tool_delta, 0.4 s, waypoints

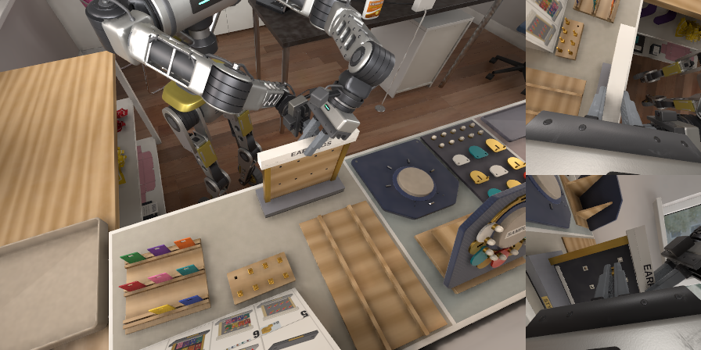R 140 503 448, 53 5 -85, -2 -100 -7, 5. L 90 442 374, -47 87 -17, -34 0 94, 26. Base. Camera 1491, -2 83 55, 100 3 0

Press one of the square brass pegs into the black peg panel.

R510513506494500494495 L498500502500499500474 B499500500
